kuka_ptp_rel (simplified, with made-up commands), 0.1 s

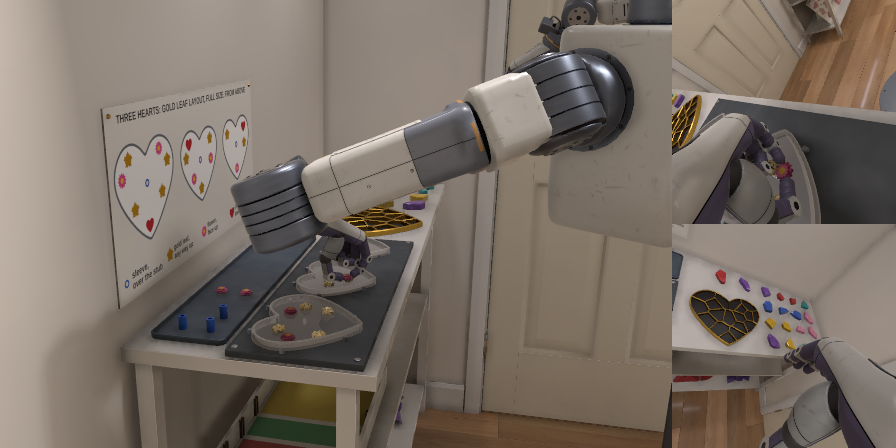R joints 9 118 -5 117 99 -47 30, 472 -409 295, 0 0 -100, 100 0 0, 96, tips 15 -12 123, 21 106 124, 4 106 125, -13 107 122, -28 104 102. L joints 60 45 -76 94 100 -62 -60, 493 130 14, 0 0 -100, 13 99 0, 8, tips 17 -30 107, 18 -62 108, 6 -44 70, -10 -40 63, -21 -39 57. Torso joints 683. Base. Camera -324 968 456, 68 -68 -27, -70 -71 0

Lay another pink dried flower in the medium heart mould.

L: PTP_REL {A1 -0.35, A2 -0.25, A3 -0.04, A4 -0.48, A5 -0.05, A6 0.07, A7 -0.63}
L: GRIP(6.3)
